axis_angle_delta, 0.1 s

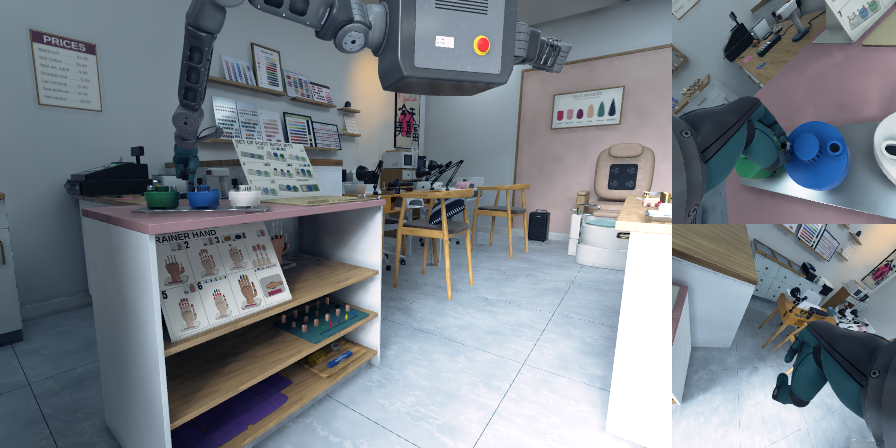R 544 -332 1259, 1 0 -100, 100 -1 1, 11, tips 17 29 107, 17 65 108, 7 44 74, -10 40 66. L 249 698 874, 1 -1 -100, -94 -33 -1, 3, tips 9 -35 123, 17 -60 125, 7 -45 63, -10 -43 56. Base. Camera -900 531 916, 96 -25 -15, -25 -97 0

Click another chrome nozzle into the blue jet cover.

right position: 0.0 0.0 0.0; gripper: 1.1; thumb: 0.0 -0.1 0.0; index: 0.0 0.0 0.0; middle: 0.0 0.0 0.0; ring: 0.0 0.0 -0.1
left position: -0.1 -0.2 0.3; rotation: -0.41 0.87 -0.29 0.3; gripper: 0.0; thumb: 0.7 -0.9 -0.2; index: 0.0 0.8 -0.2; middle: 0.0 0.0 0.0; ring: 0.0 0.0 0.0
base: 0.0 0.0 0.0
